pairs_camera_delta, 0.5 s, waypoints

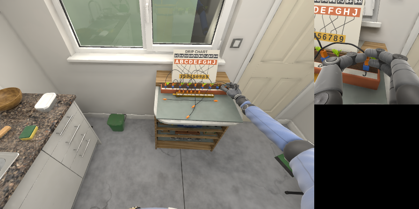R 619 -179 1213, -11 -63 76, 99 -10 7, 0, tips 0 -12 159, 15 4 158, -15 15 161. Base. Camera 1712, -1 -68 -73

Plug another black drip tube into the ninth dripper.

position x=+0 y=-1 z=-1 rotation rx=+0.3 ry=+0.0 rz=-0.1 grip=+18 thumb thumb_x=+0 thumb_y=-11 thumb_z=+0 index index_x=+0 index_y=+16 index_z=+2 middle middle_x=+0 middle_y=+6 middle_z=-1 | base forward=+0 left=+0 turn_left=+0.0
